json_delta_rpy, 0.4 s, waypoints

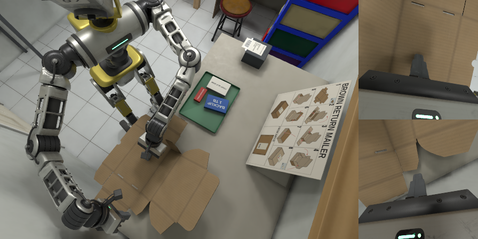R 592 -391 954, 39 21 -90, 89 19 42, 0. L 465 -199 878, 11 -47 -88, -97 -22 -1, 0. Base. Camera 646 -188 1702, -25 25 -94, 68 74 1

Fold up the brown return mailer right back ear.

{"right": {"position": {"x": 50.8, "y": 6.5, "z": -13.4}, "rotation": {"roll": -0.4, "pitch": -0.9, "yaw": -0.6}}, "left": {"position": {"x": 0.5, "y": 0.7, "z": -13.8}, "rotation": {"roll": 0.8, "pitch": 0.4, "yaw": 0.1}}, "base": {"forward": 0.2, "left": 0.0, "turn_left": 0.0}}
